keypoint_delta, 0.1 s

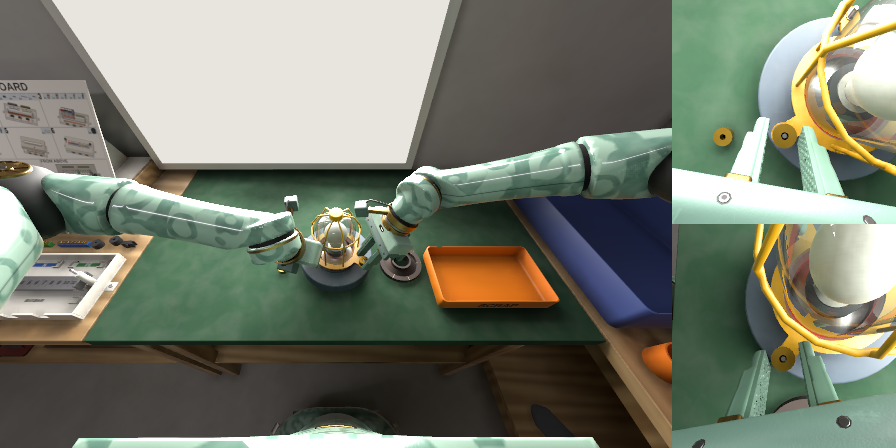R 68 453 288, -42 90 -9, -24 -2 97, 29. L -73 454 295, 11 90 42, 96 1 -28, 29. Base. Head 0 49. Camera 525, 0 75 66, 100 0 0

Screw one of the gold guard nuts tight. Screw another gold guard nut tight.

R499500502503500496498500494 L501499500497501503496501498 B500500500
